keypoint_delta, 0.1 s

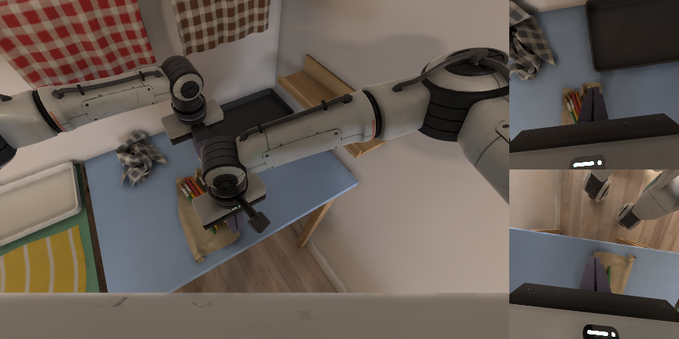R -46 521 189, 0 100 0, -87 0 -50, 2. L -145 504 390, -5 99 9, 87 0 50, 2. Base. Head 0 56. Camera 573, 0 83 56, 100 0 0

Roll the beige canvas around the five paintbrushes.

R501501500496500498504500502 L501500500496500498504500503 B500500500
